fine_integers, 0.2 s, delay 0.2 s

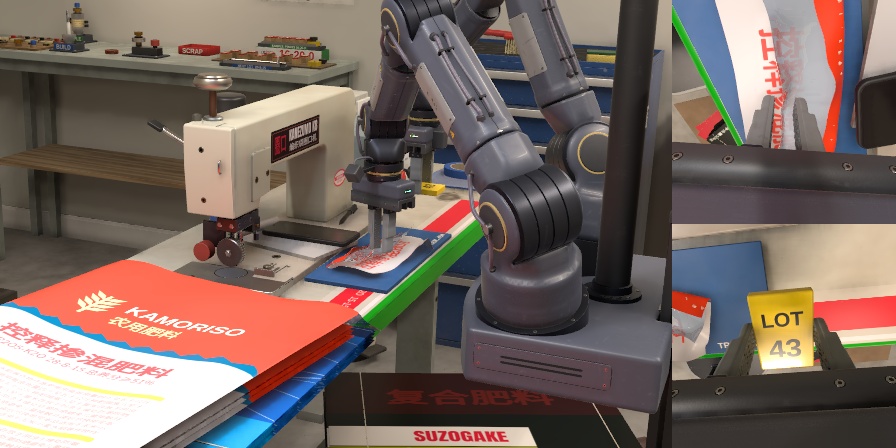R 401 -367 94, 0 0 -100, 0 -100 0, 54. L 394 -131 38, -1 0 -100, 94 -34 -1, 18. Base. Camera -225 1556 586, 37 -89 -28, -92 -39 2
40127,-36675,9438,31406,-50,9,5402,39400,-13099,3758,-25703,-17938,44,1786,0,0,0

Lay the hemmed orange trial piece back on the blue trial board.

40150,-35326,9389,31394,-42,41,4539,39074,-8944,10366,-25721,-17942,37,1786,-9,5,-3
